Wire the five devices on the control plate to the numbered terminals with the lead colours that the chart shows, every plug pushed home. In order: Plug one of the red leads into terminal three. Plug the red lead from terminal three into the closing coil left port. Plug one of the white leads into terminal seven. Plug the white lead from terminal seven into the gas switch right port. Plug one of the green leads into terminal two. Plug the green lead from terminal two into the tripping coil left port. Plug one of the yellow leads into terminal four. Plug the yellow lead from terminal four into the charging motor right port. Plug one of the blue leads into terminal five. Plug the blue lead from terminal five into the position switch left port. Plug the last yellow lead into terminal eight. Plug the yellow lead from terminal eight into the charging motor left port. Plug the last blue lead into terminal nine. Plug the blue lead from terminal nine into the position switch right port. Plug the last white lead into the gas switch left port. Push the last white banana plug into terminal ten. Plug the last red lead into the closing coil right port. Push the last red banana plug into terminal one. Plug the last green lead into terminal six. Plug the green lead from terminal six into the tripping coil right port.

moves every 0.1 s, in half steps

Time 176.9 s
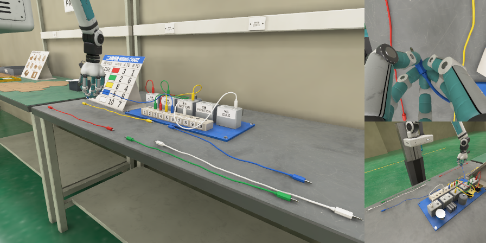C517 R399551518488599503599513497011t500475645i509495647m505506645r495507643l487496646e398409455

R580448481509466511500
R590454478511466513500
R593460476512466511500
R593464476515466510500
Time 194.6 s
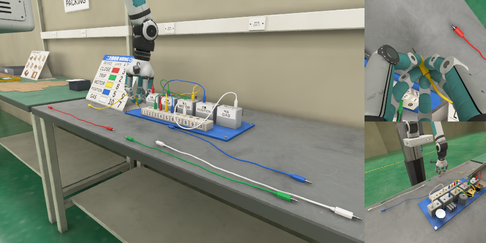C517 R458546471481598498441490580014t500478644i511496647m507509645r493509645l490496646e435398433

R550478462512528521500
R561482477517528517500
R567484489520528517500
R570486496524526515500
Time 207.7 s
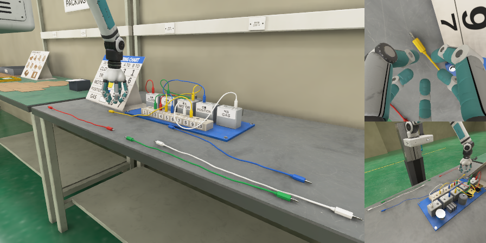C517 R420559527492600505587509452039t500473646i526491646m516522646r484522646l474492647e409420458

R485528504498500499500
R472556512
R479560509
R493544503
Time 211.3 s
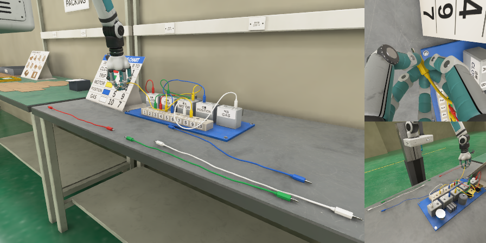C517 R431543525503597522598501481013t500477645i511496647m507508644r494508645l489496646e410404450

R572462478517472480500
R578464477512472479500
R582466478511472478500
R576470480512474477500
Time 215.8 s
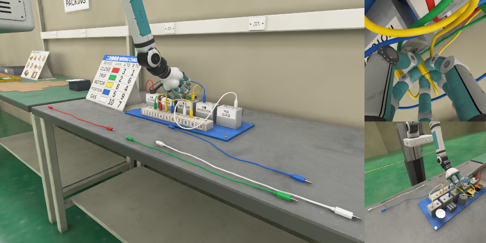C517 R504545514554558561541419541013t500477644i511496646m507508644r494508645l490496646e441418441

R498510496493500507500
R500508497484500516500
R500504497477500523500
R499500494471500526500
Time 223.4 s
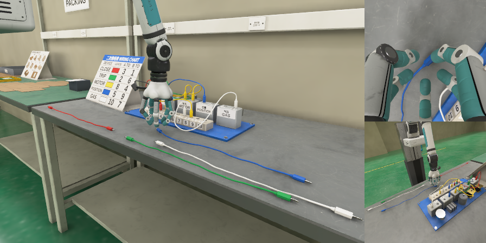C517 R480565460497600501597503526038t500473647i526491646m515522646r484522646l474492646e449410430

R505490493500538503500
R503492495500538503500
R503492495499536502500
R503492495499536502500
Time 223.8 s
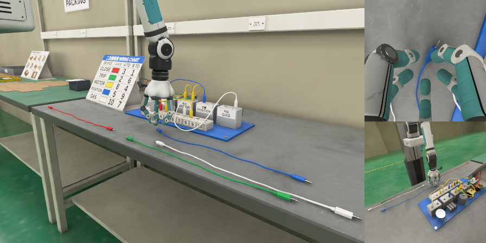C517 R481563459495600502600505498038t500473647i526491646m515522646r484522646l474492646e449409428

R503492495500538503500
R503492495500538503500
R503492495500538503500
R503492495500538503500
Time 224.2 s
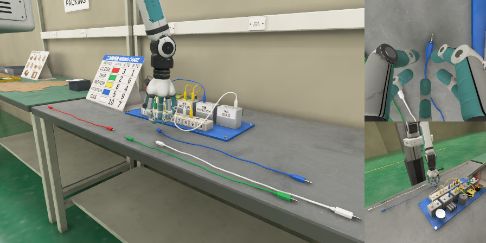C517 R481562459494600504595507469038t500473647i526491646m515522646r484522646l474492646e450408427

R503492495499536502500
R503492495499536502500
R503492495500538503500
R503492495500538503500
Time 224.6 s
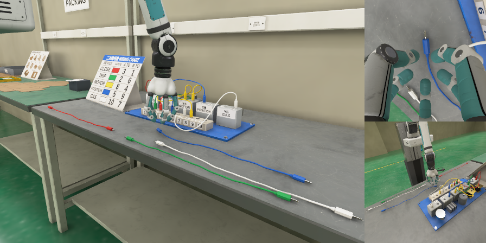C517 R482560458494600505583508444038t500473647i526491646m515522646r484522646l474492646e450407426

R503492495499536502500
R503492495499534502500
R501494496500522500500
hold
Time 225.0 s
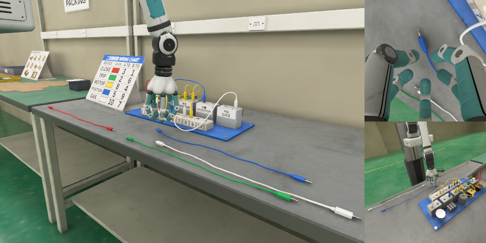C517 R483559457494600506570508429038t500473647i526491646m515522646r484522646l474492646e450406425

hold
hold
R498514506500514500500
R493528513500530500500
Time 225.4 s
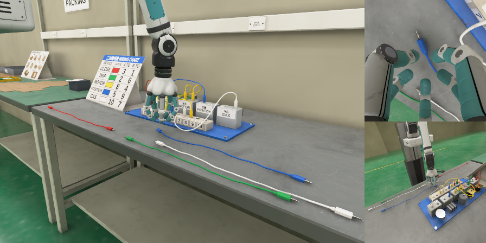C517 R483561458494600506564508424038t500473647i526491646m515522646r484522646l474492646e450407425

R491536516500536500500
R491534516500534500500
R494536508502520501500
R497536500
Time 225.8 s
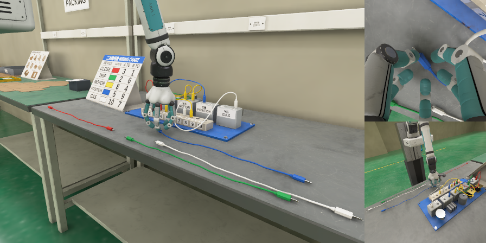C517 R481570461495600507548509413038t500473647i526491646m515522646r484522646l474492646e451414429

R500528497501502498500
R500518500t500503499i499501500m500499500l501500500
R498510499t500501499i496502500m498496500r502497500l504501500
hold
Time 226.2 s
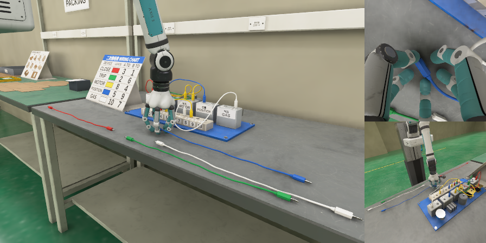C517 R481572462496600508548509413036t500473646i524493646m515521646r485521646l476492646e452417430

R501508496t500499500i496501500m498496500l504501500
Ri496501500m497496500r502497500l504501500
R498508496t500499500i496501500r502497500l504501500
Ri496501500m498496500r502497500l504501500
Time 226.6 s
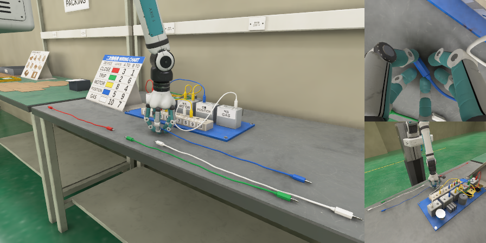C517 R482572462496600508548509413033t500471646i519494647m513518647r487518646l480493646e452417429

R495506497t500499500i495501500m497496500r502497500l504502500
Ri495501500m498496500r502497500l505502500
R495504497i495502500m497495500r502497500l505502500
Rt500499501i495502500m497495500r502496501l505501500
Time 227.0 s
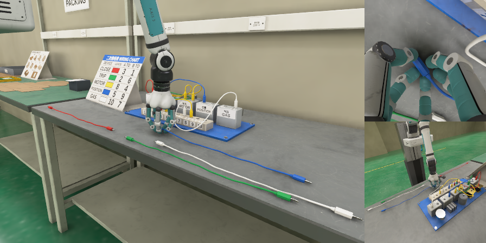C517 R482572462497600508548508413029t500470646i514495647m511516647r490514646l485495647e452417429

R493502495i495502500m497495500r502496501l505501500
R493500495i495502500m497494499r503496500l501500500
R495496497i499500499m496495499r504495499
R497488498m496495499r501498499
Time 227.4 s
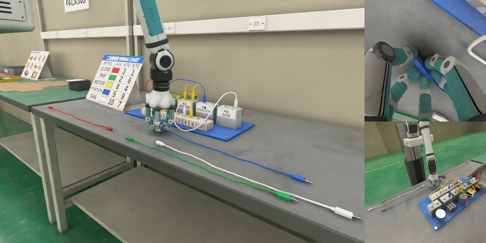C517 R481572461496600508548508413023t500468647i512496648m508511647r492511648l486495647e452417429

R498476499t500507498i490503495m495494496r505493496l509503496
R498462499t500517493i477508486m488484487r513483486l522507486
R501450498t500526487i467511475m482475476r519474475l532511475
R500446497t500527485i465511471m481473473r521472472l534511472
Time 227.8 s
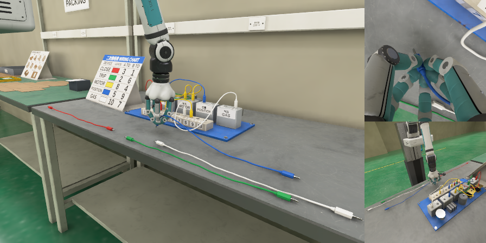C517 R481563461496600508548509413006t500480643i509496646m503505642r495505643l489497646e450410428

R500464497t500517490m484479478r517477476l534510472
R498486499m485479479r517478477
hold
hold
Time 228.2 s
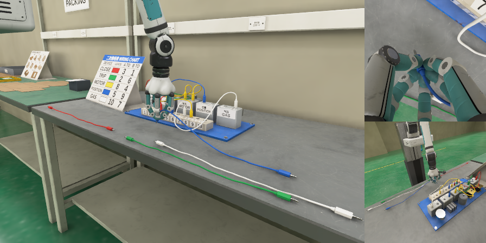C517 R481560461496600508548509413006t500480643i508496646m504504642r495505643l489497646e449407427

hold
hold
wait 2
R496480502503488500500
R491464506504478498500
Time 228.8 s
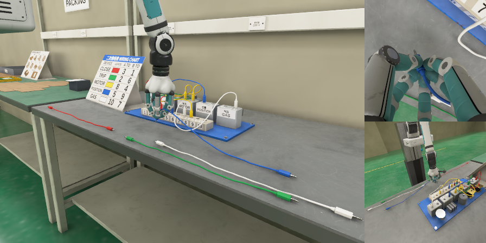C517 R481558462496600509553509416006t500480643i508496646m504504642r495505643l489497646e448406426

R486462510504470498500
R482472512504464498500
R482476514506462499500
R480480515506462499500
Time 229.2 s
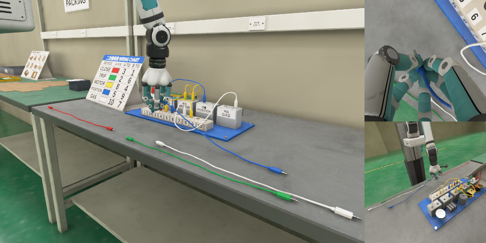C517 R477552465495599511573511433006t500480643i508496646m504504642r495505643l489497646e445400426

R478482517506462499500
R477484518506462499500
R479486519507462497500
R480486520507462497500
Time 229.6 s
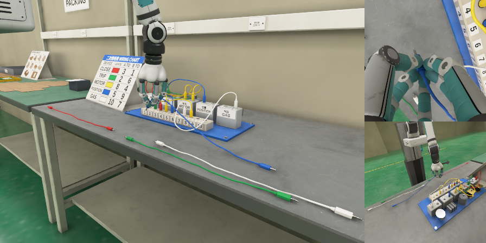C517 R473549470493599513589512457006t500480643i508496646m504504642r495505643l489497646e442398427

R482484522507462497500
R487484522508462496500
R497484522508464496500
R508482520509464494500
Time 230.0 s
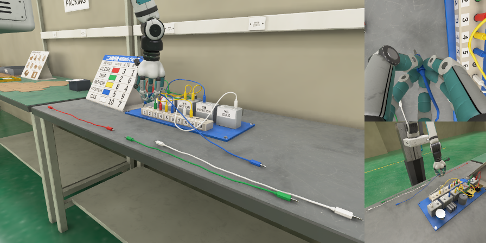C517 R471546475492598516598511484006t500480643i508496646m504504642r495505643l489497646e440396428

R521482515510464493500
R534482507511464491500
R540484502511464491500
R544486497510464490500
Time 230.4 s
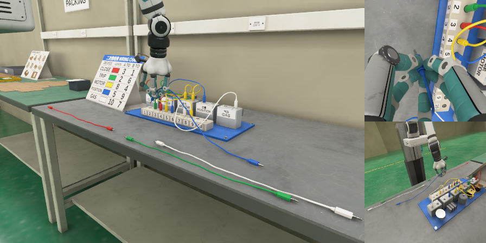C517 R478543477493597522599504512006t500480643i508496646m504504642r495505643l489497646e441396425

R542490496511464488500
R542490496511466488500
R542492493509466487500
R542492493509464487500
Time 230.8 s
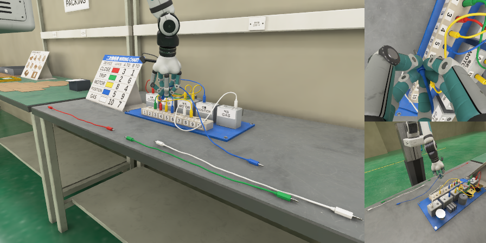C517 R488541476496596528593494537006t500480643i508496646m504504642r495505643l489497646e445397422

R541492495509464487500
R540492492509466484500
R542494493509466484500
R541494495509466484500
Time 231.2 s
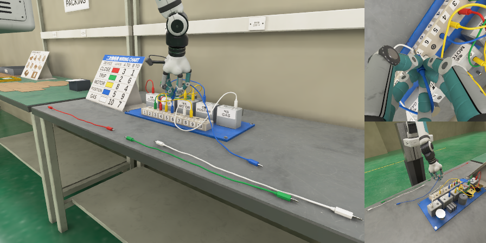C517 R497540475498594533579481559006t500480643i508496646m504504642r495505643l489497646e448398419

R541496495509466484500
R541498495507466483500
R539500494507466483500
R540500496508466481500
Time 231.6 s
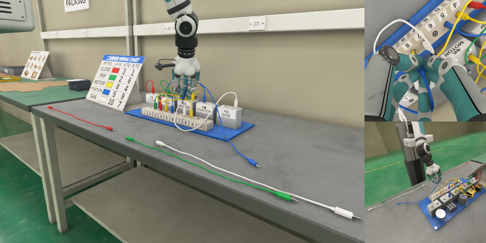C517 R506540475500592538558469575006t500480643i508496646m504504642r495505643l489497646e452401417

R540504496507466480500
R536508498506468482500
R534512500506468482500
R532520500506468482500
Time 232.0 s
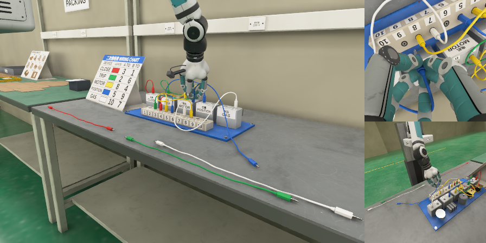C517 R514542475502590542533459585006t500480643i508496646m504504642r495505643l489497646e456406416

R525530503504470483500
R518540503502474487500
R510540503500484493500
R504534501500494500500
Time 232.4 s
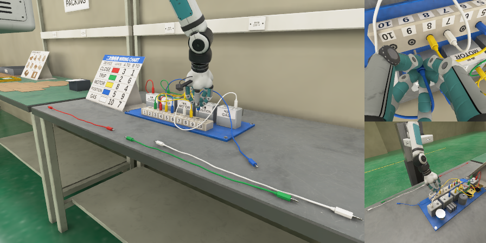C517 R518551476502590544516456589006t500480643i508496646m504504642r495505643l489497646e460414416

R501518498
R500504497
hold
hold
hold
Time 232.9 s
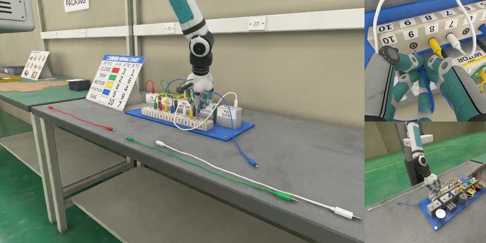C517 R518552476501590544516456588006t500480643i508496646m504504642r495505643l489497646e461417417

hold
R497498500
hold
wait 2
R497504498
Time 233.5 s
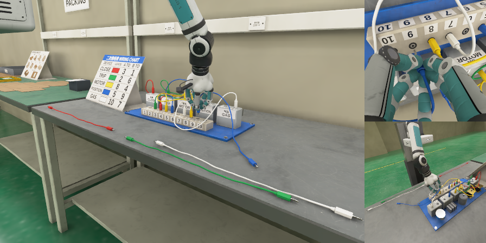C517 R518552476501590544516456588006t500480643i508496646m504504642r495505643l489497646e461417417

R497510498498500499500
R498512496
R498510499
R498510499
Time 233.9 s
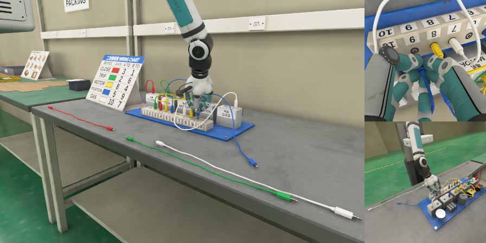C517 R517555476502590543516457589006t500480643i508496646m504504642r495505643l489497646e461418417

R498510499
hold
hold
hold
R497508498497500500500
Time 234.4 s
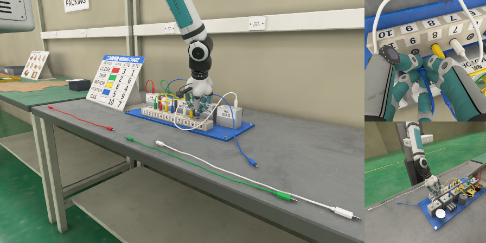C517 R518556476502590543516457589006t500481643i508496646m504504642r495505643l489497646e462419417

R497512498492500501500
R496512499484500501500
R497506500480500500500
R497506500480500500500
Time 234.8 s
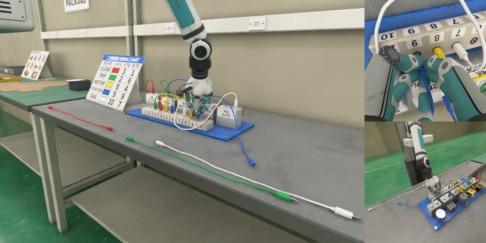C517 R517557476501594535516466593005t500481643i508496646m504504642r495505643l489497646e461421420

R496506499482500502500
R495512497492500501500
R496520495503500500500
R495526494507500500500
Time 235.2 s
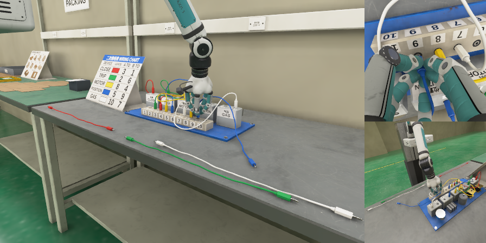C517 R518558476501596529516471594005t500482642i508496646m504504642r495505643l489498646e460422421

R493528495507500500500
R495522497i467512471r518477477
Rt500513492
hold
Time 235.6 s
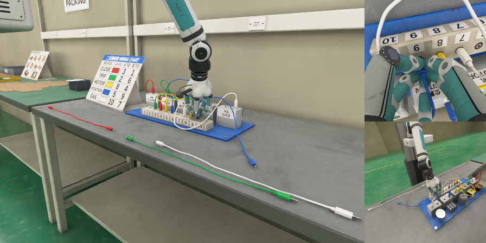C517 R517560476502595532516468593004t500483641i508496646m504504643r495506644l489499646e461423421

hold
R496508499t500509496i472510478m487483484r515481482l529506479
R498500499t500506498i476509482m489486488r512484486l525505483
R498498499t500504499i479508485m491489491r511486489l522505486
Rt500503499i481508488m492491493r509489491l519504488
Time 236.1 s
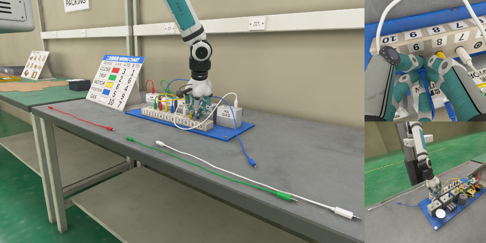C517 R517559476501595532516468593006t500481643i509496647m505505643r495506644l488498647e461422421

R497498498t500501500i484507490m494493495r508491494l517503491
R498496496t500500501i487506493m495496497r506493496l514503493
R496490495t500498501i489505494m497497498r505495497l512502494
R497482493t500498501i490505494m497498498r504496497l511502494
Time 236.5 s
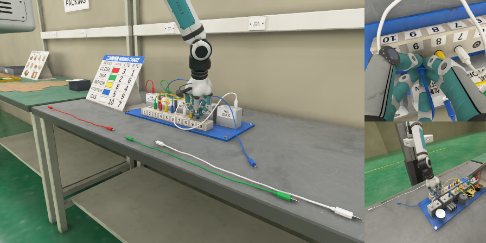C517 R517559476501595532516468593009t500479644i509495648m505506644r494506646l487497648e460421421

R498466489t500498501i496503496m500502500r501501498l505500496
R499448484t500496502i508499498m506510502r494509500l495497498
R503434472497494498500t500495502i515497499m510515502r490514501l488495499
R509430460494490498500t500495501i517496500r490514501
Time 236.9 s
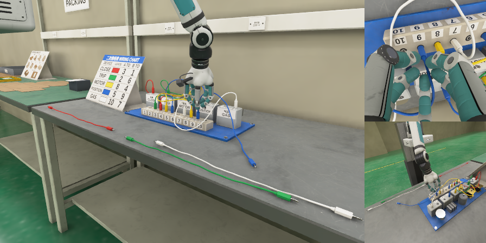C517 R518547471502595531513469594028t500475646i518494646m512516646r488516646l481494646e459413418

R521436439492490497500m506508501r493511501l490497501
R533446420490492497500r497505500
R541460409490492497500m501502500r500501500
R544474404487494498500r501499500
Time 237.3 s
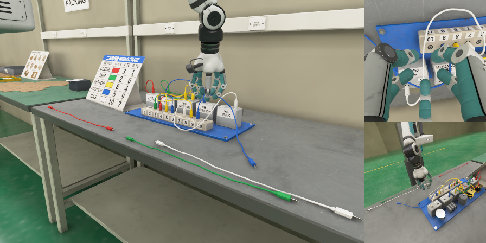C517 R525537454502597525507475597039t500472646i526491646m516522647r483523646l474492647e458404409

R545488402486494500500
R547496403486494500500
R548504402486494500500
R549510404486496500500
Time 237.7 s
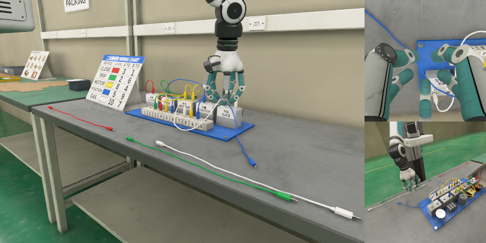C517 R536537433501599515503485599039t500472646i526491646m516522646r484522647l474492647e463406401

R547520406484496498500
R546528408484494498500
R546536412483494500500
R542546417483492500500
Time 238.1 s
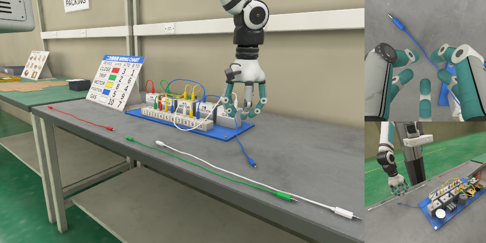C517 R546544413500600503499497600039t500472646i526491646m516522646r484522647l474492647e469414394

R534554431484492501500
R526556447486492500500
R516556467487492501500
R506550485489492502500
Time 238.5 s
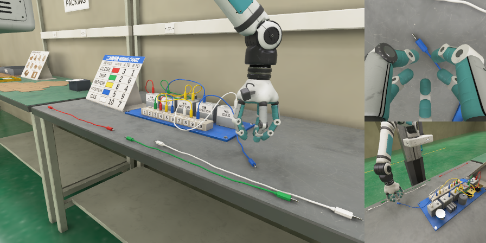C517 R552557402499600493492507599039t500472646i526491646m516522646r484522647l474492647e474429392

R501528496494494501500
R498506499
hold
hold
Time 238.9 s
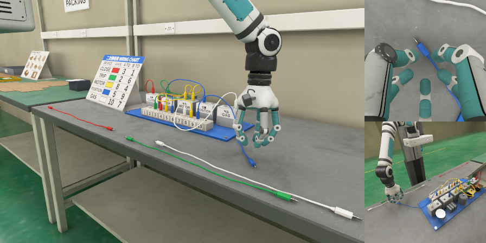C517 R552559402499600492490508599039t500472646i526491646m516522646r484522647l474492647e474433392

R496528495498502499500
R497558490
R496560492501502498500
R498542496501502498500
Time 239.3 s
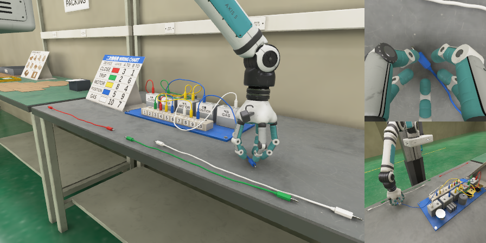C517 R552570401499600492492508599039t500472646i526491646m516522646r484522647l474492647e475441392

R497526500
R497518500t500501500i499500500m499499500r501499500l502501499
R497508500t500499500i496501500m497496500r503496500l506502500
R497508500
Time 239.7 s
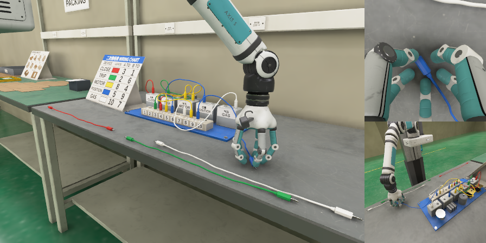C517 R552572401499600491492509599038t500471646i524492646m515520647r485521647l477493647e475444392

Ri496502500m497496500r503496500l505501500
R494510498t500500501i496502500m497496500r502495500l506502500
Rt500501500i496502500m497496500r502495500l506502500
R492508497t500501500i496501500m497496500r502495500l505502500
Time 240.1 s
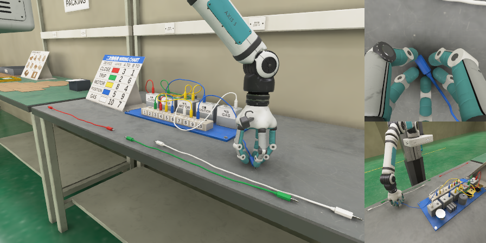C517 R552572401500600491492509599032t500469647i520494646m511516647r488518647l483495647e475445392

Ri495501500m497496500r503495500l506502499
R492506497i495501500m497496500r503495500l506502500
R492506497i495501500m497495500r503495500l506502500
R492504497t500501500i495502500m497495500r504494499l505502500
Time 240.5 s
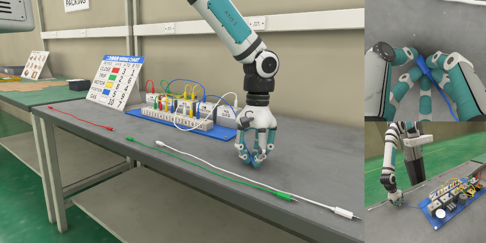C517 R552572401500600492492508599026t500469647i515495647m509512648r490515647l489497648e475444392

Ri495502500m498497499r504494499l501500499
R494500498i500500499m500499499r504495500
R494496498r503495500
R496490499t500507498i491503495m495491495r504493495l510503495
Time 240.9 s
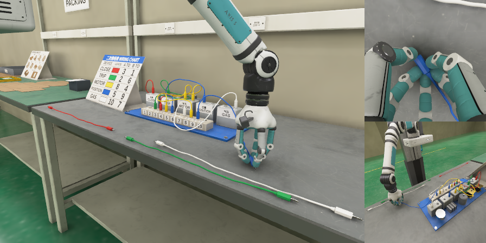C517 R552572401499600491492509599023t500469647i515495647m508511647r493510648l488496647e475444392

R497476498t500516493i478507487m486481486r512483486l523507486
R498460499t500525487i468511476m480473475r518475474l533511474
R497446500t500523487i466512472m479472472r519474473l535512470
R497444500i467511473
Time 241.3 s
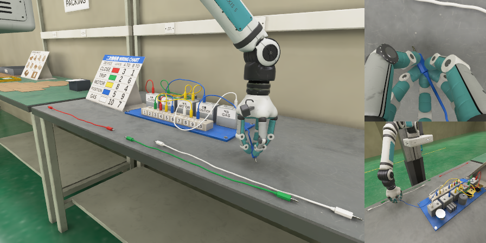C517 R552563401499600491492508599012t500475645i511496646m506507645r494507645l490496647e475437392

R497462500m480474474r518476475
hold
hold
hold
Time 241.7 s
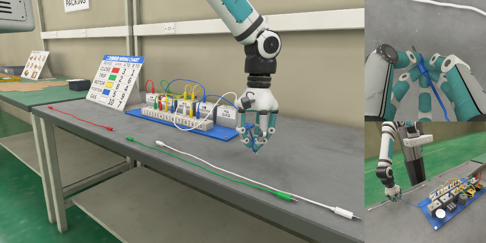C517 R552561401499600491492508599012t500475645i511496646m506507645r494507645l490496647e474433392

hold
R495474507501504496500
R492450514503510490500
R487434532507516483500
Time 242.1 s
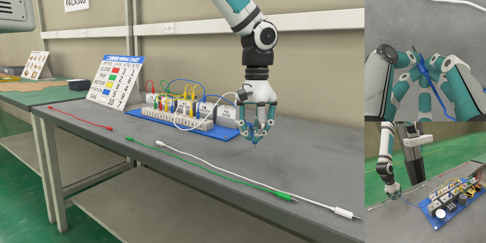C517 R551554403504600493497507600012t500475645i511496646m506507645r494507645l490496647e473427392

R480434549510520480500
R477438567513522478500
R474444577516524477500
R473452582518522478500
